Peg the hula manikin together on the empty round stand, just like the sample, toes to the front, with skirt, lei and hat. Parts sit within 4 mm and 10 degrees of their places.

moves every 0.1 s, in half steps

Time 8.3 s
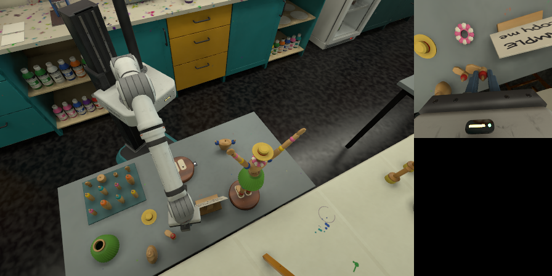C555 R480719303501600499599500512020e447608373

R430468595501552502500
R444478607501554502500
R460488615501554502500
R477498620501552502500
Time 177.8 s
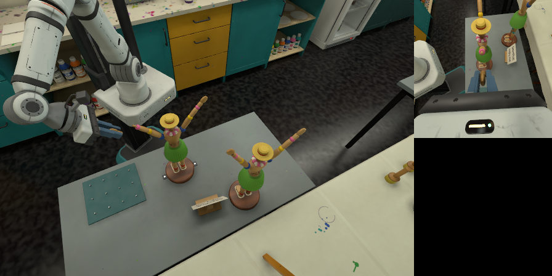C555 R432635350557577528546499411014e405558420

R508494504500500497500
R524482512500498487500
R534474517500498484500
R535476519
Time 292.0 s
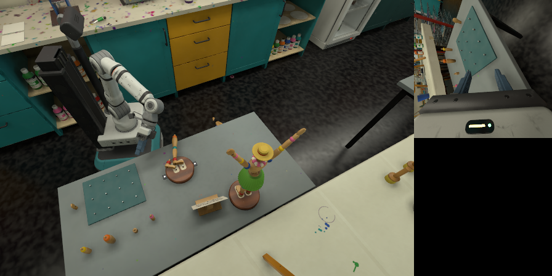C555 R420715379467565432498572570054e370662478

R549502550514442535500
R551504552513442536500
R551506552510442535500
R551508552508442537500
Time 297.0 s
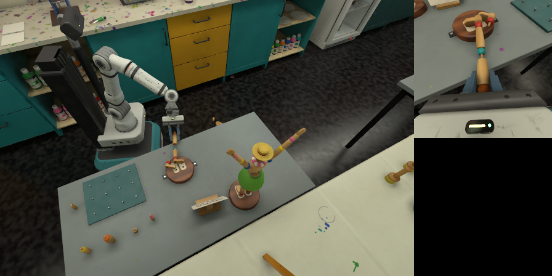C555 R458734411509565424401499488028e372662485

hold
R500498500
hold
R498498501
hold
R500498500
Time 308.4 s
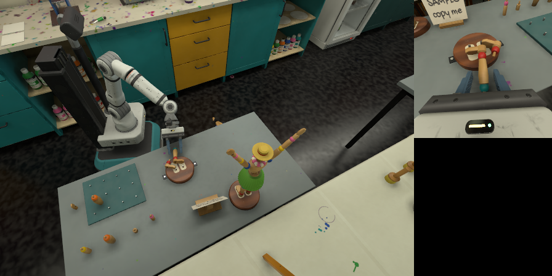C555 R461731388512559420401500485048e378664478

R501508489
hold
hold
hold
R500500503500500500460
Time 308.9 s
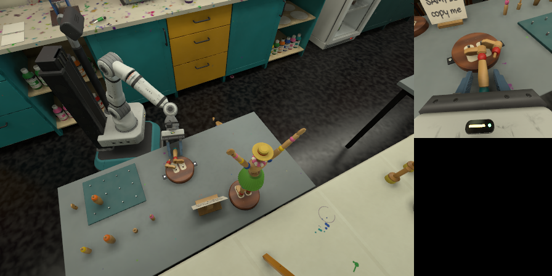C555 R461732386512559420401500485048e379664477

R498500504500500500460
R498500504500500500460
R498500501500500500462
hold
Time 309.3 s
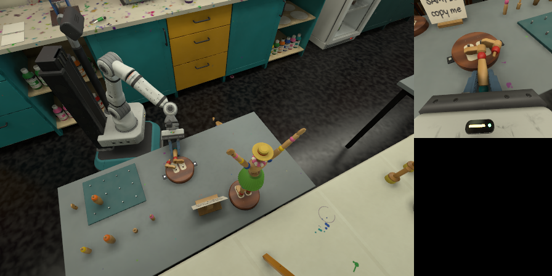C555 R461732387512559420401500485025e379664477

hold
hold
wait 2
R500496500511500501500
R500492500524502504500
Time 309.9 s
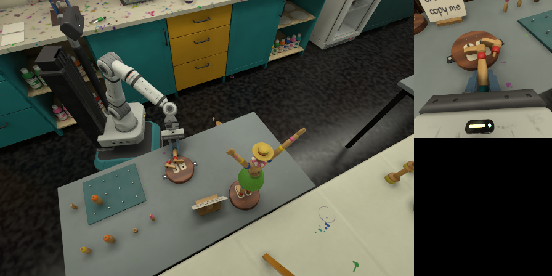C555 R461732387512561422401500485022e379664477

R500488500529502505500
R501488502532500505500
R500490503532500505500
R501492502528500503500
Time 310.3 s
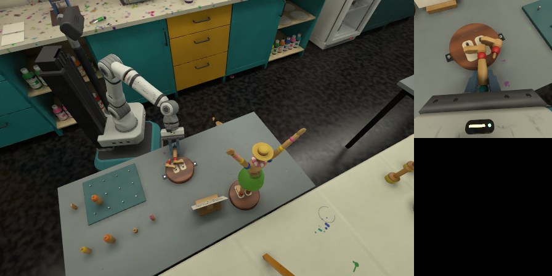C555 R461730388508580440401499485022e380665474

R501494504517500502500
R498498507
R497500512
R497500515
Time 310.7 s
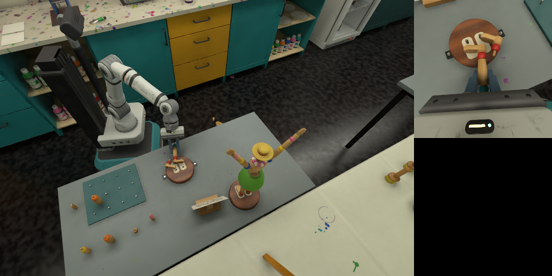C555 R461730389508583444401499485022e380665473

R498498517
R498498517
R497500515
R497500512
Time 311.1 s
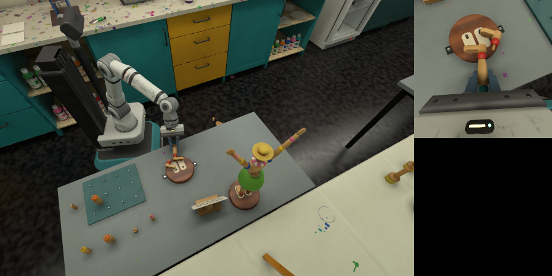C555 R460729393508583444401499485022e379665475

R499498508
hold
hold
hold
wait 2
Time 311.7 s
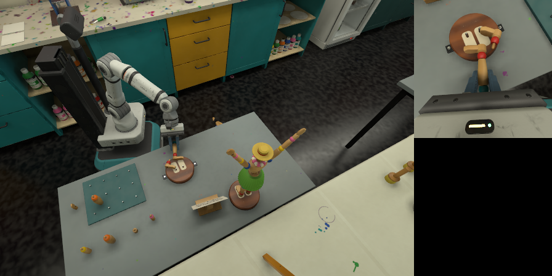C555 R460729394508583444401499485022e378664476

R500502500
hold
hold
hold
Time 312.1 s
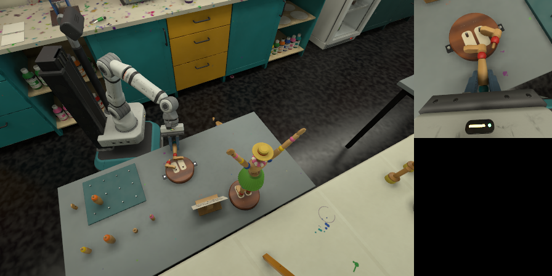C555 R460730394508583444401499485022e379664476

R501500489
R501500479
R504502476
R502502480
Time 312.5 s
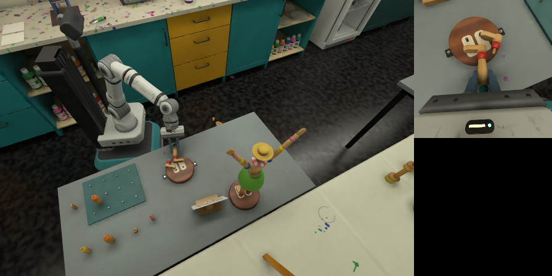C555 R461730390508583444401499485022e380665474

R502502486
hold
R500500503
R498500507
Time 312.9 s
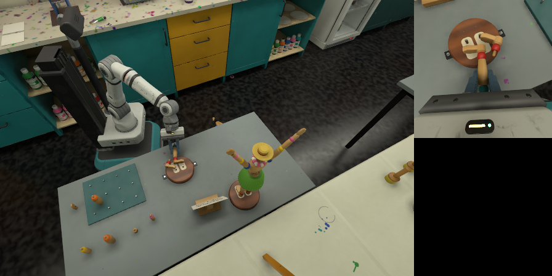C555 R461730389508583444401499485022e381665473

R499498511
R499500511
R498500514
R497500515
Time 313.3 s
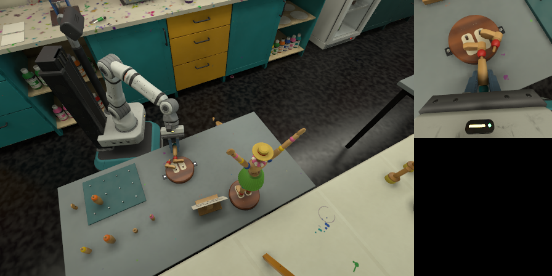C555 R460730392508583444401499485022e380665474

R497498515
R498498514
R499500511
R499500508
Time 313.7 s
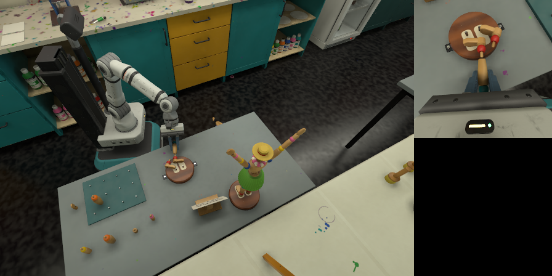C555 R460730394508583444401499485022e378664476

hold
hold
hold
R498480507
R496460511
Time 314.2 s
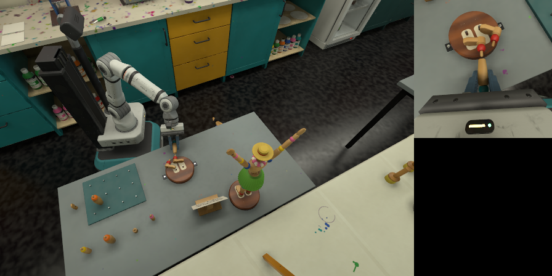C555 R460730395508583444401499485022e378664477

R491454505502506493500
R483464491506516485500
R472472474510528474500
R462478461516538465500
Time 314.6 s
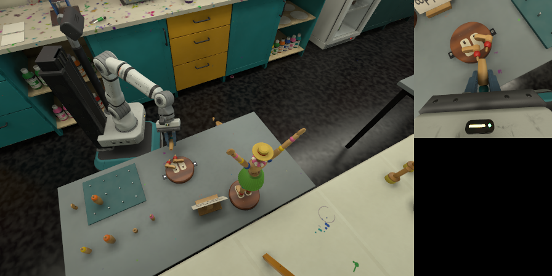C555 R456720393511584447401511497022e374663478

R457482452518544458500
R458486449518548455500
R461488450517548454500
R462488448517548454500
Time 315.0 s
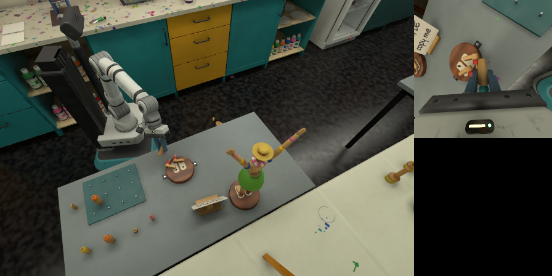C555 R447717383522585453415540533022e369662476

R462488448517548454500
R465490449517548454500
R465490449517548454500
R467492447517548454500
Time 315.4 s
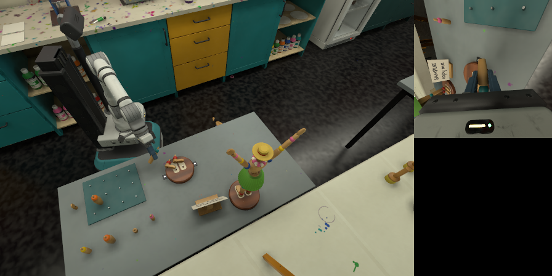C555 R439715372535581454451558565022e365662475

R467494447517548454500
R465494446517548454500
R464496447518548455500
R463498446520548454500
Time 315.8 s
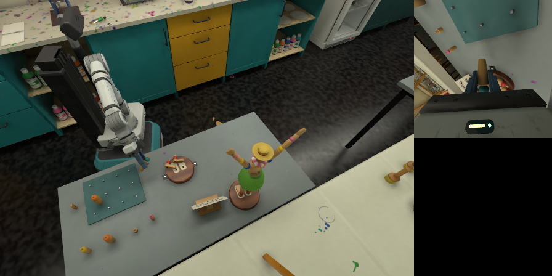C555 R432714360545574450499557582022e364662472

R463498446519548452500
R460500445519548452500
R458504446520546454500
R455510446521546456500
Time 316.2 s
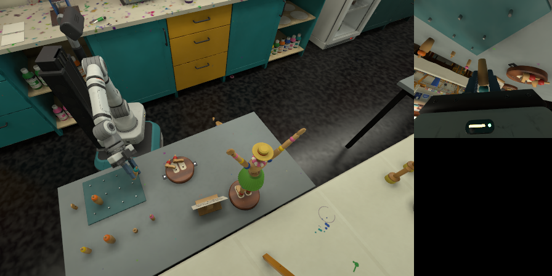C555 R424714350551565444541539582022e362663468

R455514449521546456500
R456516453518542458500
R463520463515532468500
R475522474510522477500
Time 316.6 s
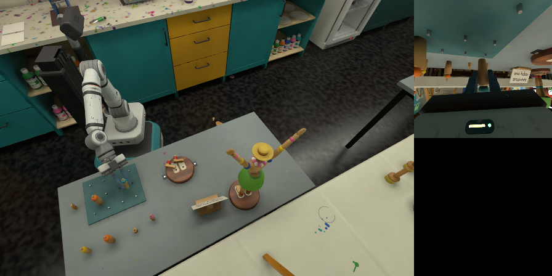C555 R415717339552558437573509568022e361664463

R487514487506514488500
R495506497
hold
R500500500
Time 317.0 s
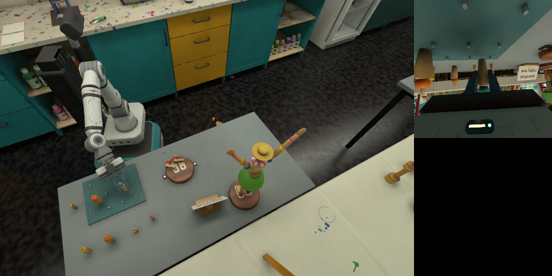C555 R412720336551556435579500562022e361665462

hold
hold
R500512500
R500526500
R500528500
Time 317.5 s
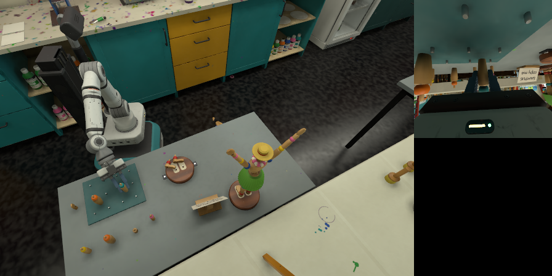C555 R412723336551556435579500562022e361665462

R498520501
R500512500
R500506500
R500504500
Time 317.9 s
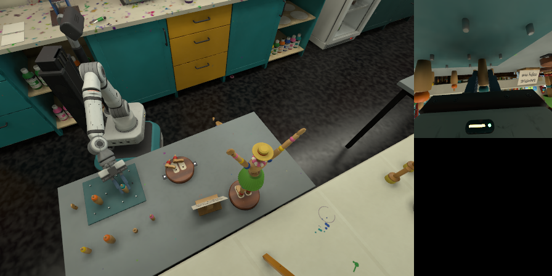C555 R412726336551556435579501562022e361665461

R500502500
hold
hold
R500502500500500500528
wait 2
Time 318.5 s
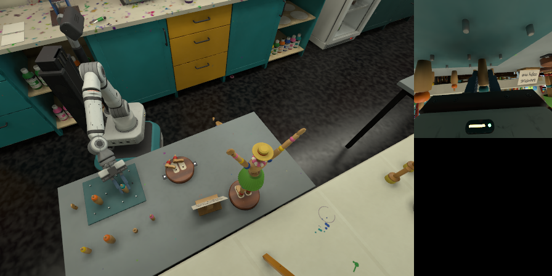C555 R412726336551556434579501562022e361665461

hold
hold
hold
hold
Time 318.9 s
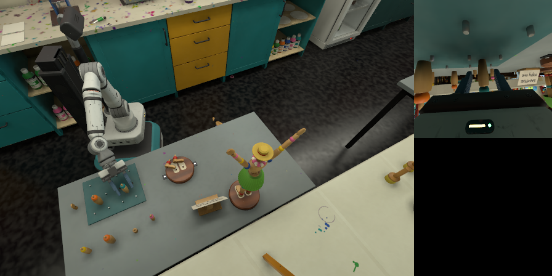C555 R412726336551556435579500562050e361665461

hold
hold
hold
R488486517500500500485
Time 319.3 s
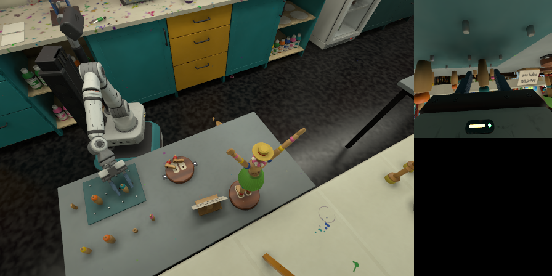C555 R412726336551556435579501562050e361665461

R474470535
R466458547
R471464551501496504500
R493472556497484515500
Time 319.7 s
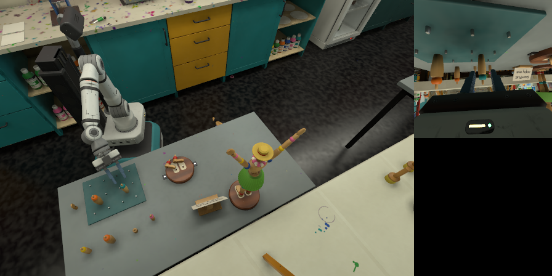C555 R406719346551556435578502563035e358662472

R517486560494474528500
R537496560490464539500
R547502557487458545500
R549506550484456548500
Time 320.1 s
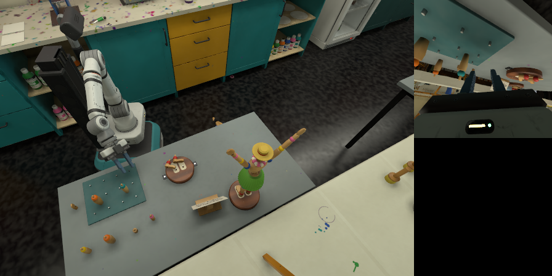C555 R412717358550566443557525578035e358661479

R549504546481454548500
R548502539481456548500
R547502534479456547500
R546502533477456546500
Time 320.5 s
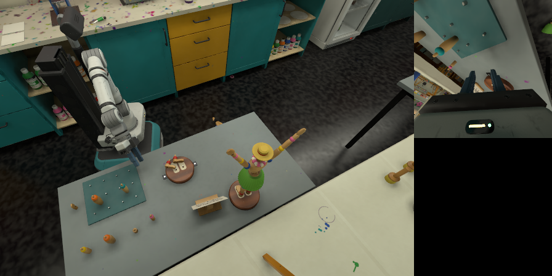C555 R424718368541575448509554584035e359661481

R547500531477456546500
R548498529477456546500
R548498529474456545500
R548498529474456545500
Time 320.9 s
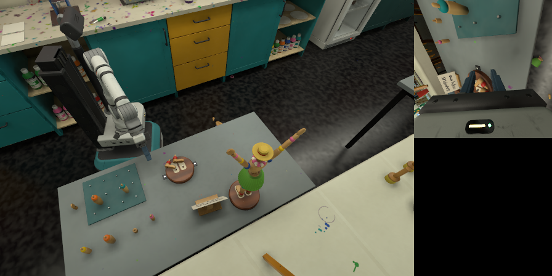C555 R434718375531578445462563568035e361661481

R548498529476456544500
R547498527477456546500
R548498529476456547500
R548498529474458545500
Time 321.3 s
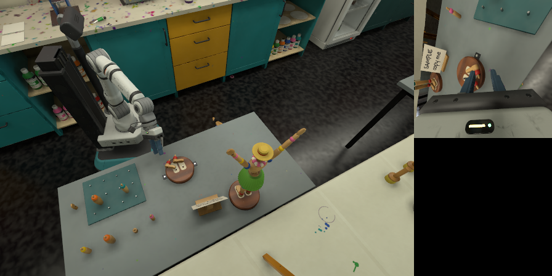C555 R445717381522577440423552538035e365661480

R546498530474460545500
R547498531474460548500
R547498531474460548500
R545498531474464545500
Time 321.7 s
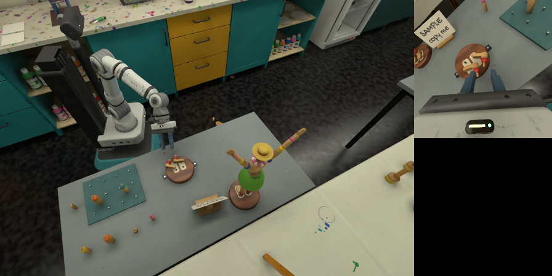C555 R454717387515572432404528508035e370662480

R539500528476470544500
R530506519481476535500
R520508512487484523500
R509506505493492511500
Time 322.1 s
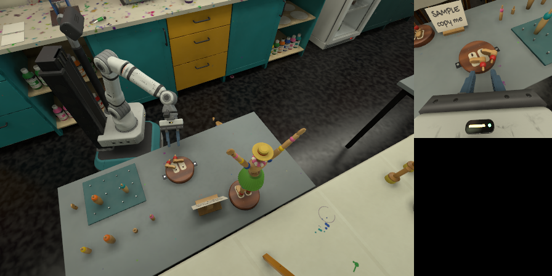C555 R461718391510564424401501487035e374663480

hold
R500500500
hold
R499502498500500500494
R499510486
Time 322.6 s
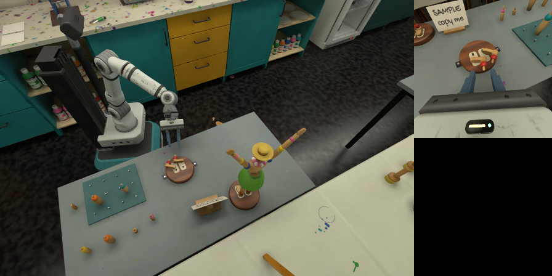C555 R461718391510564424401500487035e375663480

R501520472501502502500
R503524468
R502524470
R503522472
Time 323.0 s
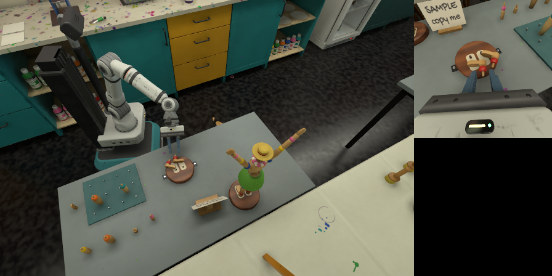C555 R461724384509565424401499488029e378664476

R505522474
R503520478
R501514482
R501508489
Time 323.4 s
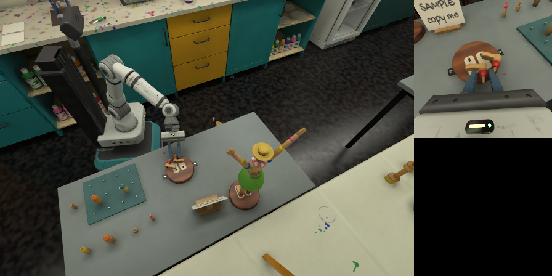C555 R462727380509565424401499487029e381666474

hold
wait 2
R500500503500500500471
hold
R498500501
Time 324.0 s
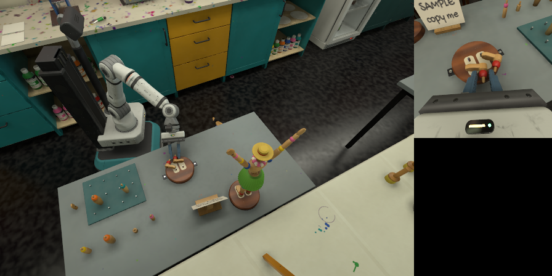C555 R462728380509564424401499487022e382666473

hold
hold
hold
R500478500
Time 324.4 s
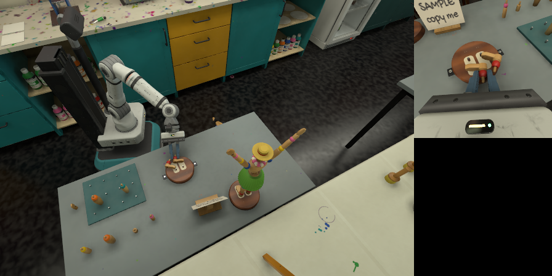C555 R462727380509565424401499487019e381666473

R500458500500500497500
R497450492503508490500
R496456482505516481500
R495464471510526467500
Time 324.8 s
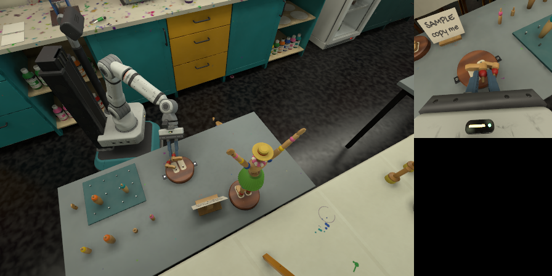C555 R461718378510565425400507493019e380665474

R492470463512534457500
R491480459514540453500
R492486458517542451500
R492492458516540449500
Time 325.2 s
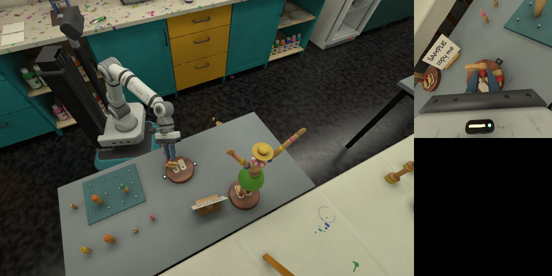C555 R459713368513570430414543527019e381666470

R491492459516540449500
R491496459517542451500
R494500457520542451500
R492504458520542451500
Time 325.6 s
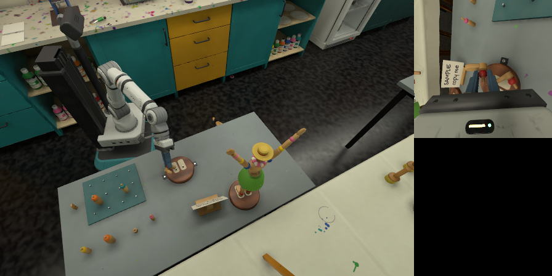C555 R458713359519574435448564557019e381668464

R492506458520542451500
R492508458521540453500
R494508459521540453500
R492510461523542454500
